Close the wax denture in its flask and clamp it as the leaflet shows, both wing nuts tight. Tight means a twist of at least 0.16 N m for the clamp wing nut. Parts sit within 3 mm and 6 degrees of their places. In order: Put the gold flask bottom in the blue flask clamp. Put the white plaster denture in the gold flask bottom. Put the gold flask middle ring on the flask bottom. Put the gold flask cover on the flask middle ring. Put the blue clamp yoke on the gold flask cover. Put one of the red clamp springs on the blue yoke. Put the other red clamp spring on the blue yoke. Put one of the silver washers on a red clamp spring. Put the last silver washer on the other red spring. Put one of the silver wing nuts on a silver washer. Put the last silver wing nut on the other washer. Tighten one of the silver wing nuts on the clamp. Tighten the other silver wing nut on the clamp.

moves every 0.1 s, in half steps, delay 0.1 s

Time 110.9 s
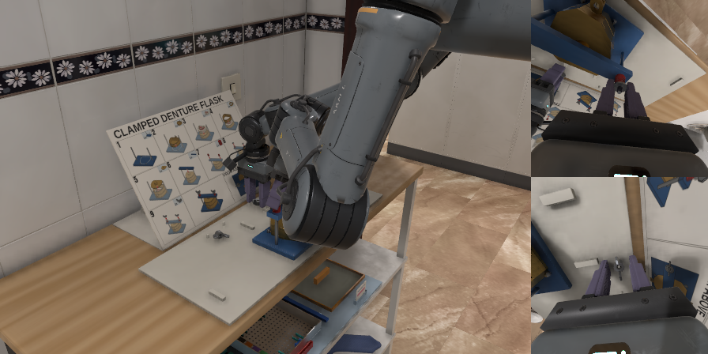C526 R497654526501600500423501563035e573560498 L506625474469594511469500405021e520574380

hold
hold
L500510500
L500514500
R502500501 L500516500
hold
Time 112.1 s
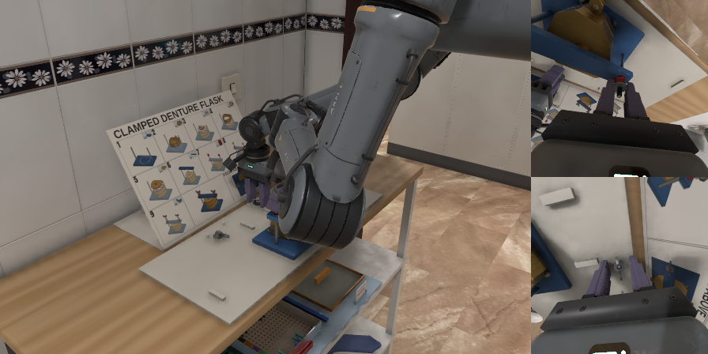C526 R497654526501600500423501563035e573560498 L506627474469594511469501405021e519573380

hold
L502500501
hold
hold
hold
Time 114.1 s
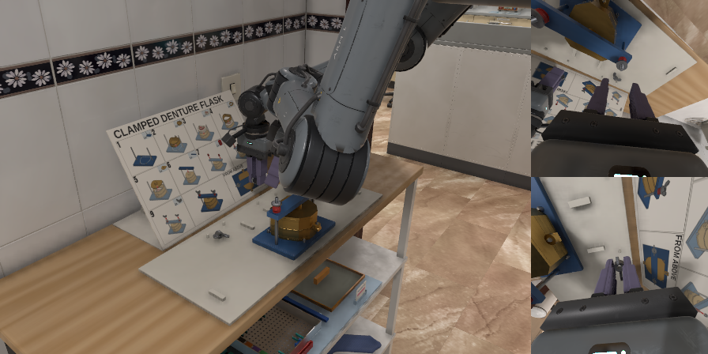C526 R497638526501600500423501563017e574544498 L506611474469594511469501405038e519557380

R499498502 L459528511493514496500
R497498503502498501500 L438546522489526489500
L425564525484538483500
R500500500 L425576525481548478500
L428580521482552476500
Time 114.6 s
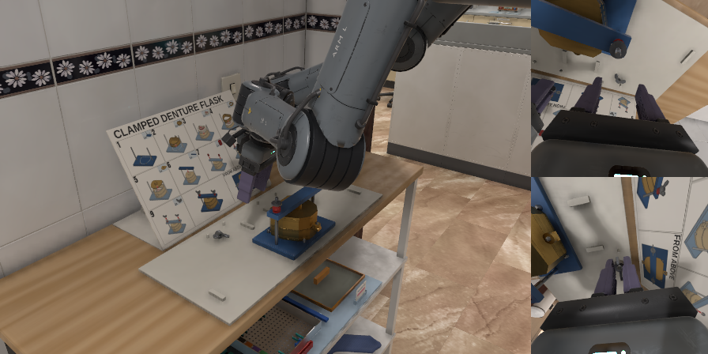C526 R497638526501600501422500563017e574544499 L492623478480598506447495415060e519558389

R513486491 L436580522488548478500
R533468478 L441580517491540481500e448456583
R558456462 L458570509494526486500e469462572
R571444453 L478554506498514493500
R582440446 L489536501
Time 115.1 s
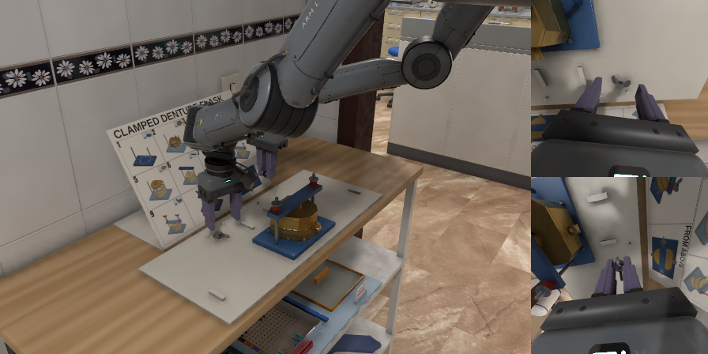C526 R505630521500600501422499563017e586553494 L476644483500600500420500440060e506548412

R587444441498498499500
R585454443
R577464449
R561482461
R541504474
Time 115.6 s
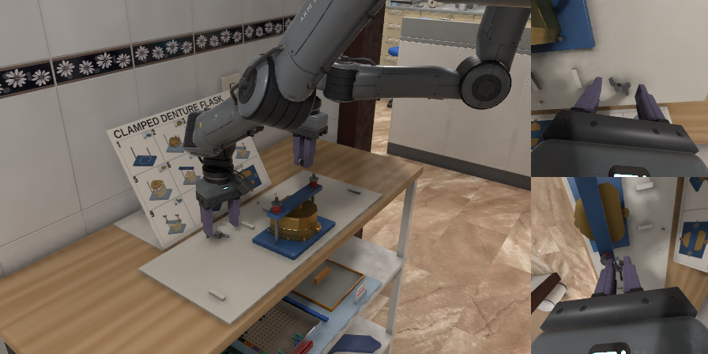C526 R527617506499600500421499562017e613561486 L475647483500600500419500441060e505546416

R523514486
R508508494 L498500499
R502502499
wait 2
R500500500
hold
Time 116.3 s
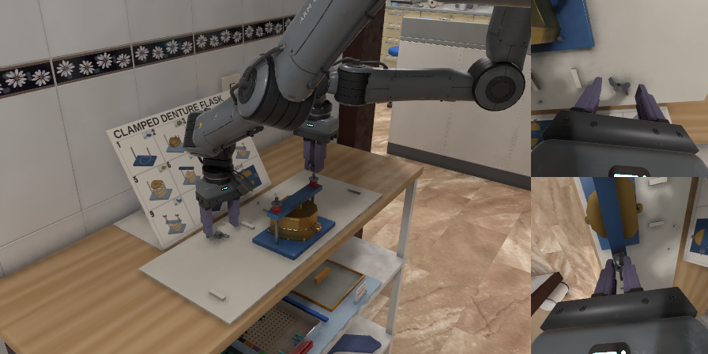C526 R531618504500600500421500562017e619562485 L475647483500600500419500441060e505546416

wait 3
L500504500500502500500
R500502500 L500508500
R498504499 L499510502
R499504498 L499510502
R500504500 L500510500498502499500
R500504500 L500510500
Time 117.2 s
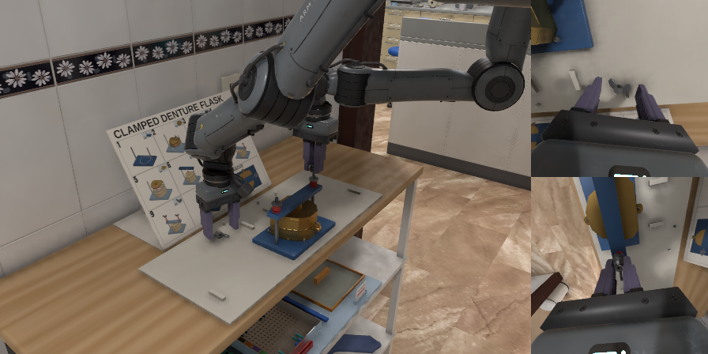C526 R531619503500600500421500562017e619562485 L475649483500600500419500442060e505545418

R500502500 L499510502
R500502500 L500512500
R500504500 L500512500
R500504500 L500510500
R500504500 L500510500
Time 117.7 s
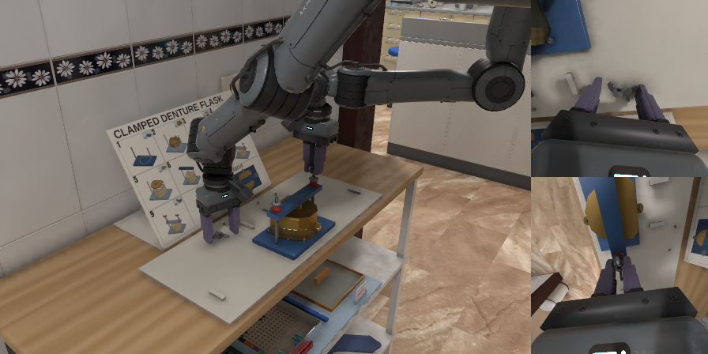C526 R531620503500600500422500562017e619562485 L475653483500600499418500442060e506544421

R501506498 L500512500
R500508500 L499510502
R500508500
R500506500
R500504500
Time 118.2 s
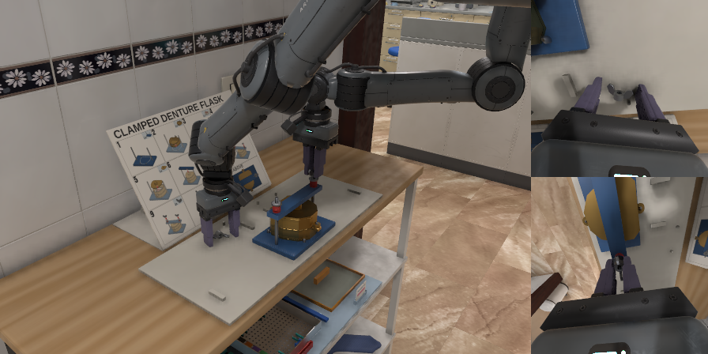C526 R531622503500600500421500562017e619561484 L475655484500600500418500443060e506542424

hold
hold
R500502500500500500515 L501504498500500500460
L501504498500500500460
L501504498500500500460
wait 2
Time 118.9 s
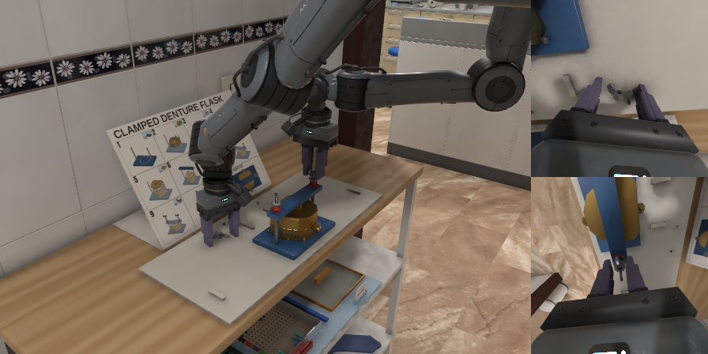C526 R531623503500600500421500562031e619562484 L475654484500600500418500443052e506543424

L502504499500500500460
L502504499500500500490
L501504498498500499490
L501504498500500500490
hold
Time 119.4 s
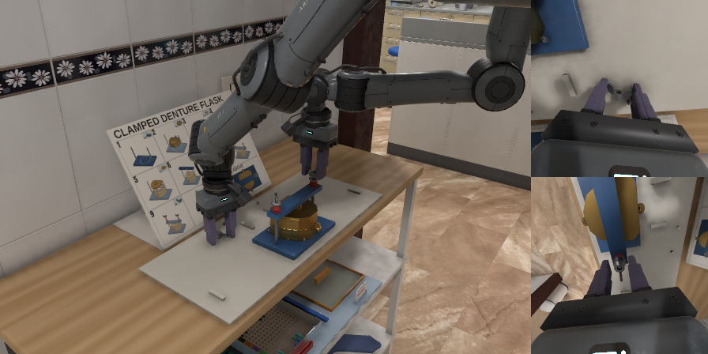C526 R531623503500600500422500562032e619562484 L475655484500600500418500443042e506542425

L503504497
hold
hold
hold
R500496500500498500500 L503500497500498500500
R503482503500486500500 L505480497504488501500e493516459
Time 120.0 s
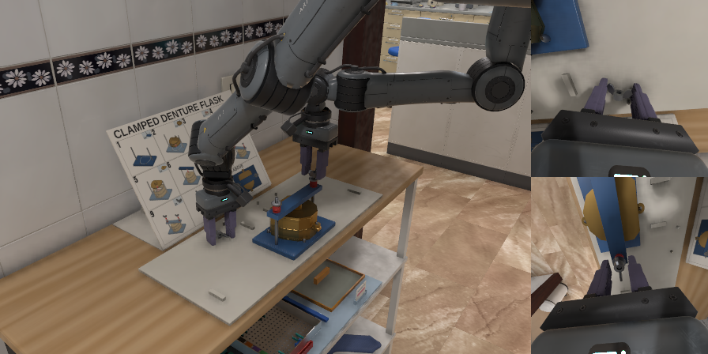C526 R531622503500600500421500562032e619562484 L475655484500600500418500443042e506543424

R507468506502474501500 L506456500509478505500e492530425
R507464510502462501500 L511446499515468504500e508540405
R512470518502446501500 L518450497526452505500
R517478521503434503500 L519454497533438507500
R519484522504426501500 L522456496541430503500
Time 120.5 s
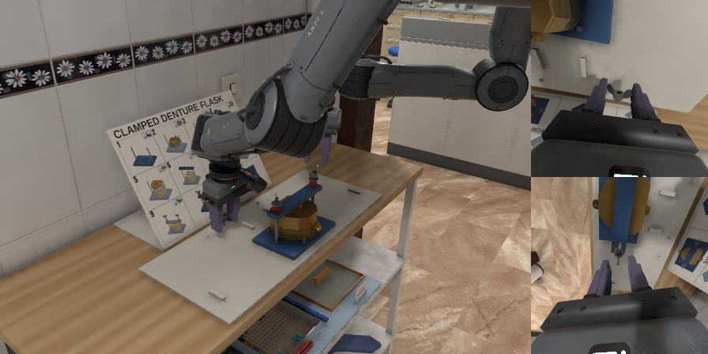C526 R533614507499600502404498529032e622562485 L478643483493599514441507420042e508552403

R520488526506420502500 L524456496546426500500
R517490528506418502500 L521458498549426495500
R520496526506416500500 L523460498553428490500
R518496526508416500500 L521460498556430485500e579510433
R518498524508418500500 L519460497559432481500e586504445
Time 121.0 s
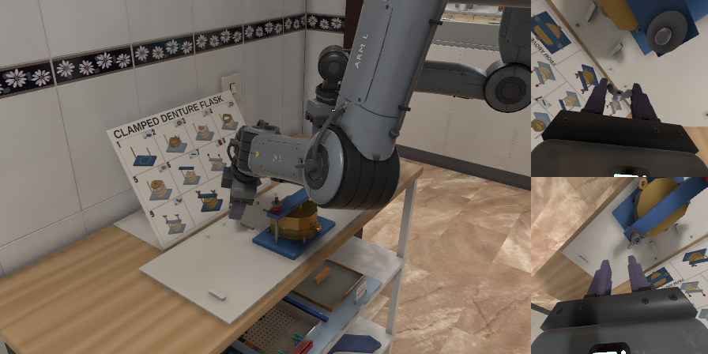C526 R538612514495600505412497453032e626562482 L485631482477586546504548412042e527559378

R518498526509418498500 L520462495560436477500
R518500526509418498500 L522464494561442474500
R518502524509418496500 L522462494563446468500
R516502523511418497500 L523462492566450464500e587490485
R516502525511418497500 L525462492569456461500e576488488
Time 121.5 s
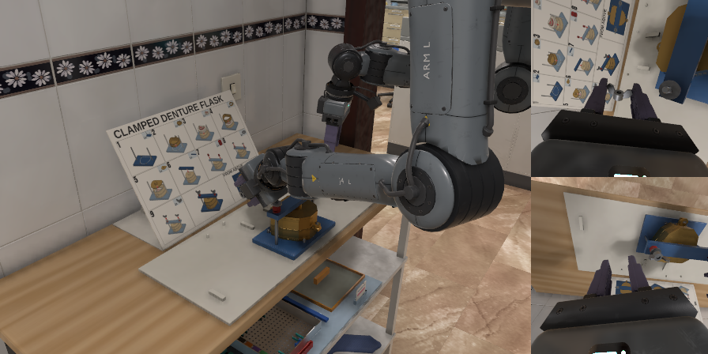C526 R543611520491599508472505404032e627561480 L491621481462559572558575469042e552559368

R518504526511418497500 L527462491570462459500e570486495
R518506526511418497500 L530460490570468457500
R519506528514418496500e501500525 L532458488571474455500
R521508529514418494500e506498539 L535460487569480455500
R521508529514420494500e516496546 L537466487564486456500
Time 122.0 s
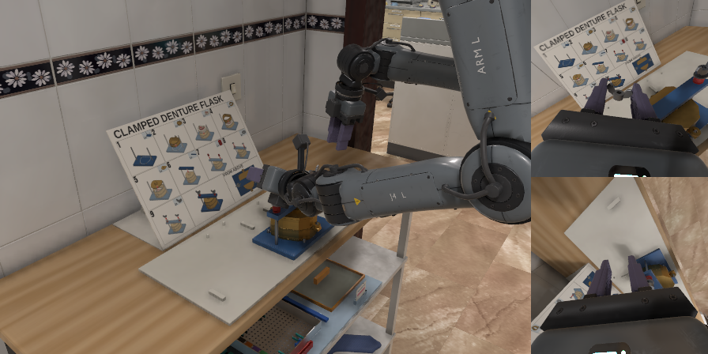C526 R548613528487599511550516415032e628562483 L500609478453523586584542535042e571555366

R521510529514424496500e530494550 L535492487556492462500
R521512529512428495500e539490561 L530522490548496470500
R520512526510444494500 L516544494528500483500e486512534
R514510523507462496500 L507552498510500494500e485512537
R509506513502480499500 L502534501e489508524
